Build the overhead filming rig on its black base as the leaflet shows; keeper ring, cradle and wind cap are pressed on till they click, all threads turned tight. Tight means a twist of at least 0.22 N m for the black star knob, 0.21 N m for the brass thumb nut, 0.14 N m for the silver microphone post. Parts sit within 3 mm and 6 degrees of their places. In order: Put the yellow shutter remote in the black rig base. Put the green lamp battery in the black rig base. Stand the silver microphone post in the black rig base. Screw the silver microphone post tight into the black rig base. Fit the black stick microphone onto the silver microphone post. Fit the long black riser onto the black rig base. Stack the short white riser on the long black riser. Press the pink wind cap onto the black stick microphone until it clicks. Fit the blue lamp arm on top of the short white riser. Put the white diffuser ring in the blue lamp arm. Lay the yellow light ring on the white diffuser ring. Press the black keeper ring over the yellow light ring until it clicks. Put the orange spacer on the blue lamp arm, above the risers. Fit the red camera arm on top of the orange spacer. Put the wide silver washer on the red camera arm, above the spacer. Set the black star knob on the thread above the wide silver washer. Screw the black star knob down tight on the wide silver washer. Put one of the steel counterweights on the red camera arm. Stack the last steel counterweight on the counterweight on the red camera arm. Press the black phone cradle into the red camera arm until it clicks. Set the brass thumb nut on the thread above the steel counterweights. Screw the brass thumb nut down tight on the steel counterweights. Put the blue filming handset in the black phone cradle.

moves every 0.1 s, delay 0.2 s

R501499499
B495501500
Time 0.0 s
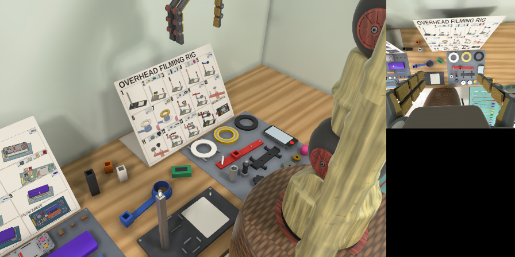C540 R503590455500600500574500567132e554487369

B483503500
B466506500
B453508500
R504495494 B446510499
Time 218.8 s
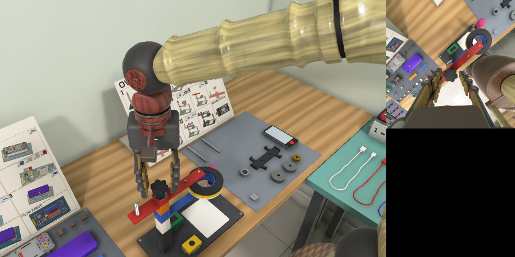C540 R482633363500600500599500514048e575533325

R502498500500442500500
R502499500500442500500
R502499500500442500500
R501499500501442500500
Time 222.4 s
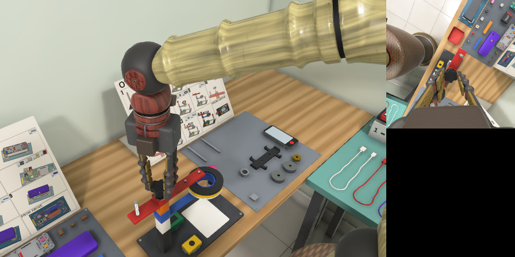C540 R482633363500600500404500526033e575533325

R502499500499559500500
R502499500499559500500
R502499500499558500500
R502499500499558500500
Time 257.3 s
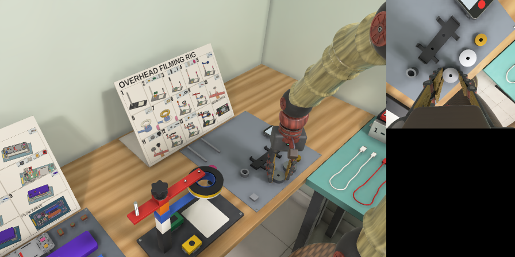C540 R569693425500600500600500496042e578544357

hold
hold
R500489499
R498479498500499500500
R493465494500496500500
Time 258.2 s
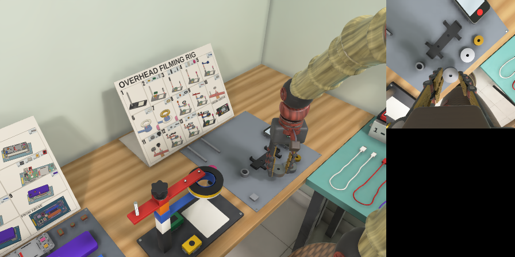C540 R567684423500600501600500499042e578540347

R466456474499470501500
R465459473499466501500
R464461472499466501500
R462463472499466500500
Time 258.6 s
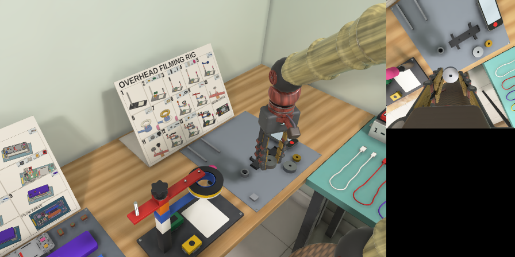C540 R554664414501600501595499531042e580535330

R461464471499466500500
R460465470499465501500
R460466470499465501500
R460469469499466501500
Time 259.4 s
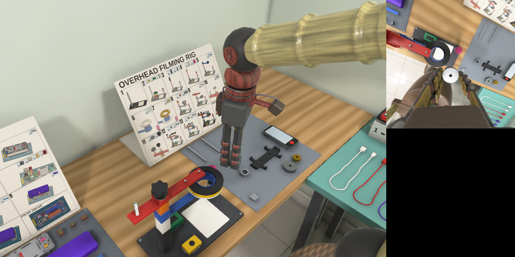C540 R523637391501600501531499595042e588533316

R457475467499465501500
R456477467499466500500
R455480467499467500500
R454482467499470501500
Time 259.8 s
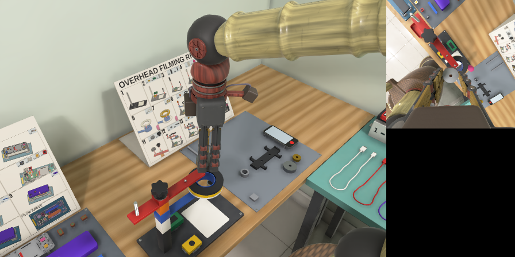C540 R505627378500600501484499599042e588532318

R454485466499474501500
R454490465499478501500
R456497466499483501500
R464508473499490501500
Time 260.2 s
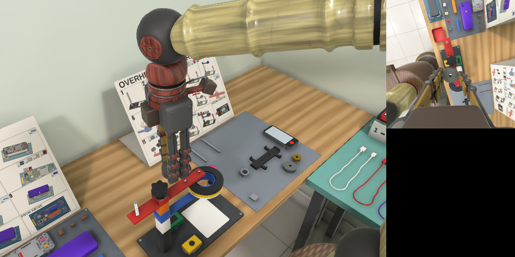C540 R489621366501600501449499586042e582531323

R475516481499496501500
R488520490
R496517496
R501510500
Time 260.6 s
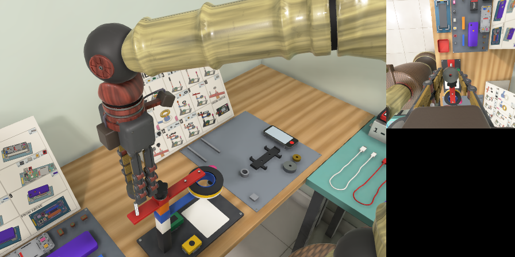C540 R472623354501600501433500574042e571532326

hold
hold
hold
hold
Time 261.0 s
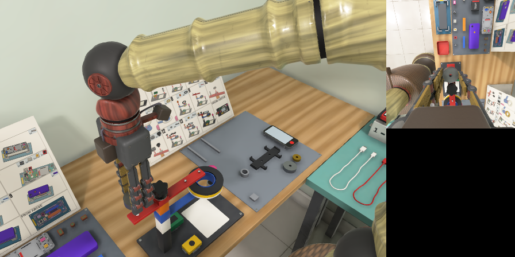C540 R471628353500600500433500574042e569533326

hold
R502498501
hold
hold
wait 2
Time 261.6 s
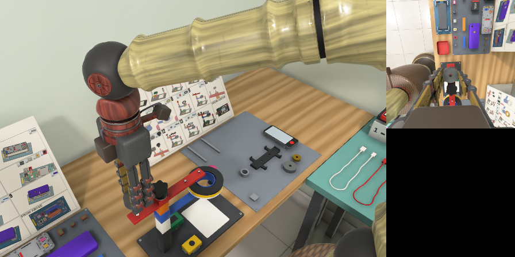C540 R471628353500600500433500574042e569533326

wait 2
R502499500
R502501500
R502503501
R502503501
R502504500
R501504499
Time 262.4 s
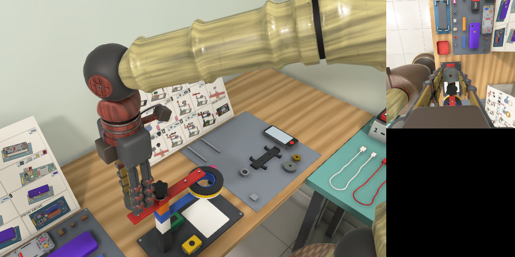C540 R471629353500600500433500574042e569533326

R502505500
R502504500
R502504500
R501503500
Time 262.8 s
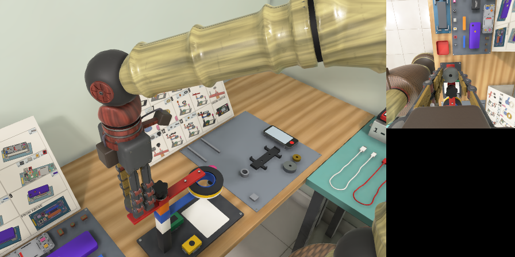C540 R471632353500600500433500574042e569533326

R501503500
R502504500
R502504500
R502504500
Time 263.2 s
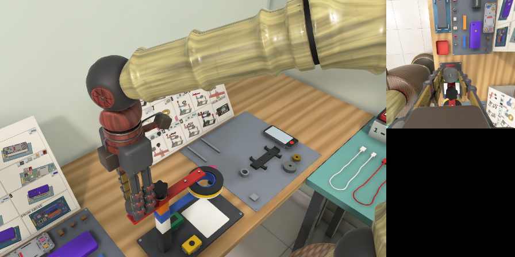C540 R471634353500600500433500574042e568533326

R501503500
R501504500
R501504500
R502504500
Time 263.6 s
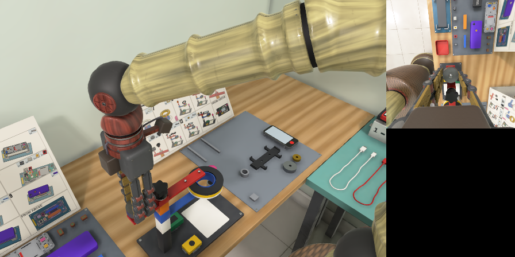C540 R471637353500600500433500574042e567533327

R502504500
R502504499
R502503499
hold
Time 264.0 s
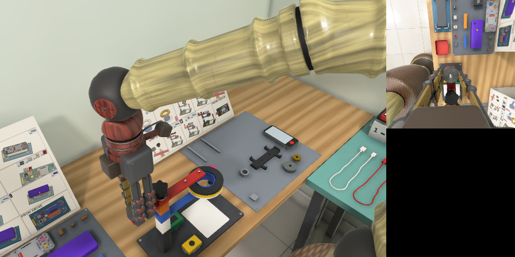C540 R471639353500600500433500574042e567534327

hold
R502499500500500500513
hold
hold
hold
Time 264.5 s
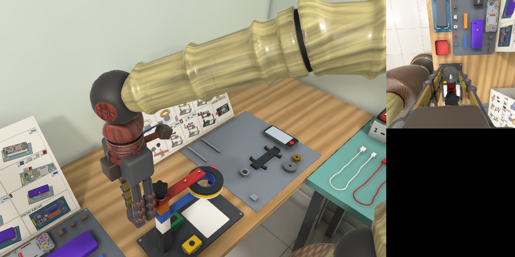C540 R471640353500600500433500574042e566534327

R501499500
hold
hold
hold
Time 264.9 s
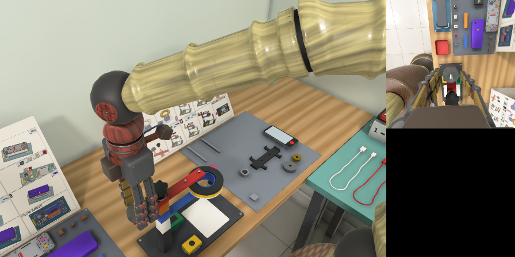C540 R471640353500600500433500574055e566534327

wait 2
R502487500500500500504
R504475502
R513466508
R524467517500499500500
R537474526
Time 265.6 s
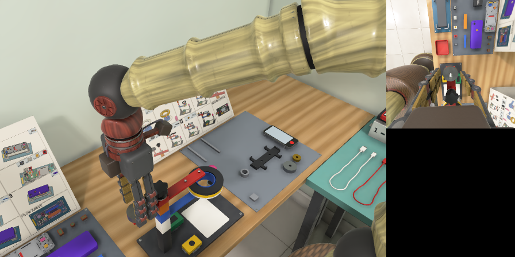C540 R471636353500600500433500574055e568533327

R546484533500499500500
R550495536500499500500
R550501537500498499500
R550507537501497499500
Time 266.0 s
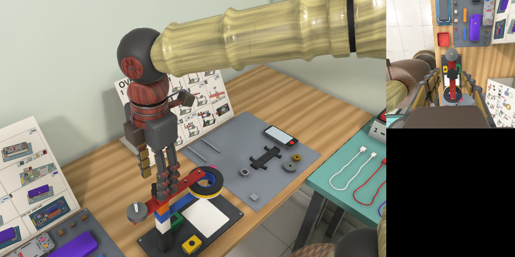C540 R484626363499600500432500573059e579532324

R550510537
R551513536501498499500
R550514536501498499500
R549516537501497499500
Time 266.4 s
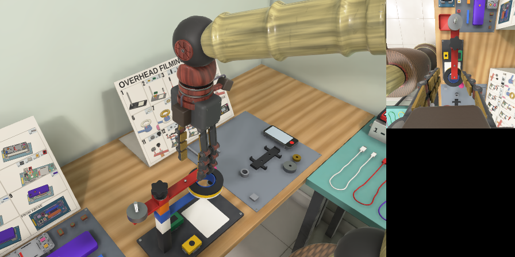C540 R501628376499600499430500571059e587532319

R549518536501497499500
R549521536
R548522535501498498500
R547523535502497498500
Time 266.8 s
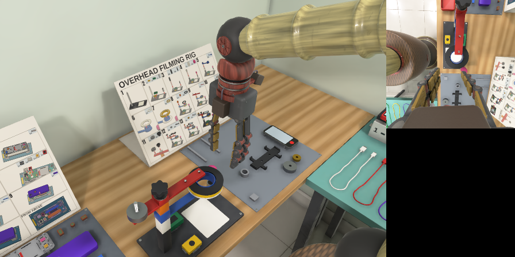C540 R522635392498600499427500568059e588533316

R547525534
R547527534501498499500
R546527534501498499500
R545529533501497499500
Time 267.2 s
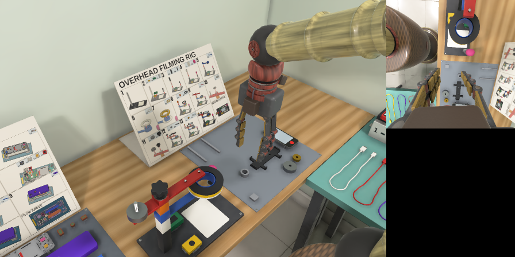C540 R541644405499600499425500566059e584533319

R544530532
R544532532501498499500
R543534531501498498500
R541537530501498498500
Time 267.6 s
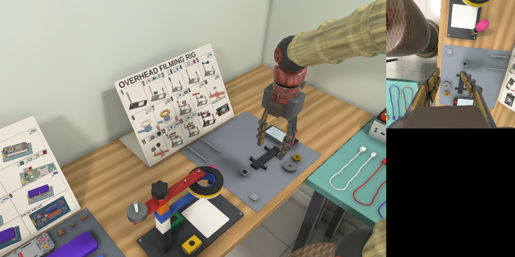C540 R558656419498600499423500563059e580534331

R538539528
R532541523502499499500
R525540517
R515533509
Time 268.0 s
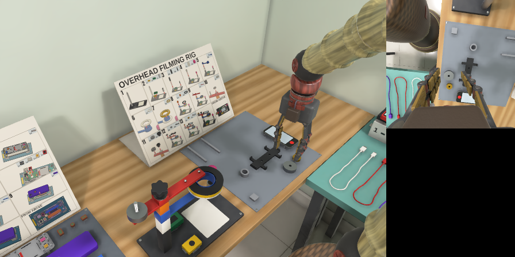C540 R575670431499600498421500562059e581538348

R506523503
R500512500
hold
hold
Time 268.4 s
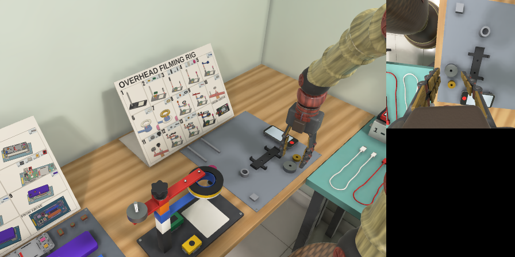C540 R582684436499600499421500561059e582543359

hold
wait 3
R499498498
hold
hold
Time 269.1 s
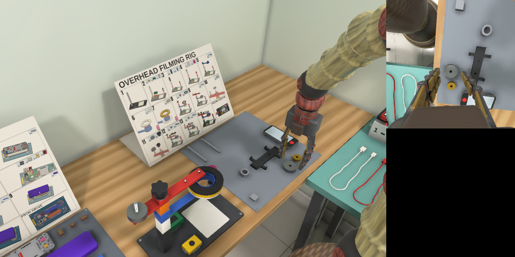C540 R581685436500600500421500561059e582543360

hold
R499508498
R499517498
R499520498
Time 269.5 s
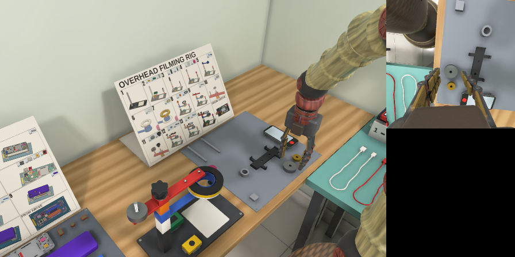C540 R581685436500600500421500561059e582543360

R499514500500500500500
R500507498
R500502498
hold
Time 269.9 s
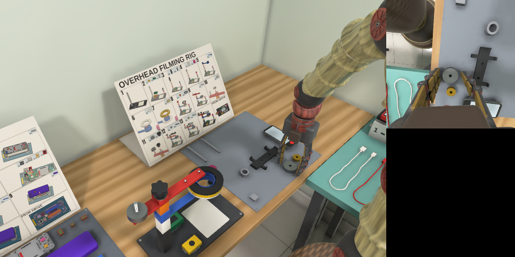C540 R581692436500600500421500561059e582546364

hold
R500498499500500500475
hold
hold
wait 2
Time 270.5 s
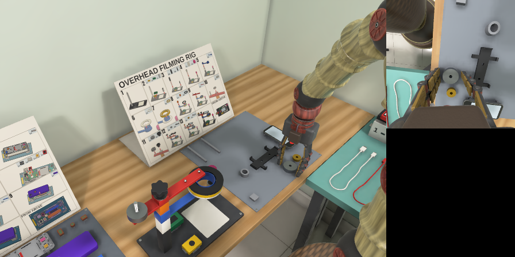C540 R581693435500600499421500561059e582546365

hold
hold
hold
hold
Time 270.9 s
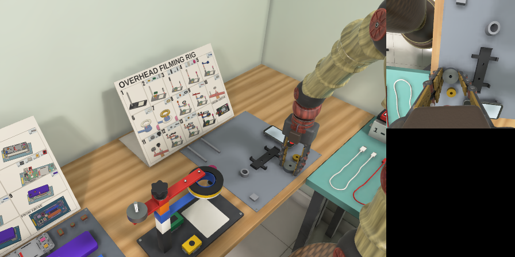C540 R581693435500600500421500561042e582546365

hold
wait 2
R499489498
R497479497
R490467492501500500490
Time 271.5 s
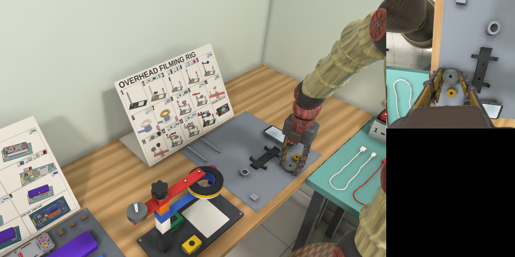C540 R581693435500600500421500561042e582546365

R481461484500500500500
R473456479500501500500
R468457475
R465459473499502501500
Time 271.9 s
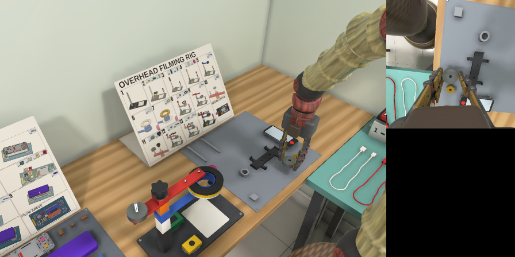C540 R577683433500600500421500561042e581542355

R463461471499502501500
R462462471499502501500
R461464470499502501500
R460465469499502501500
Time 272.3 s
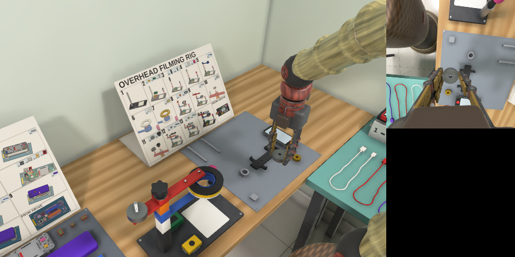C540 R563667423500600501422500563042e579536338

R460467468499502501500
R460467469499503501500
R460469469
R459469469499502501500
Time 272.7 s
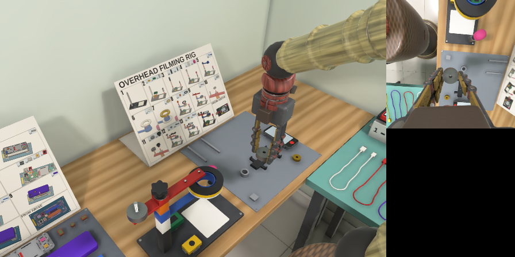C540 R548653411501600501424500565042e581534324

R458471468499502501500
R458471468499503501500
R458473467
R457474467499502501500
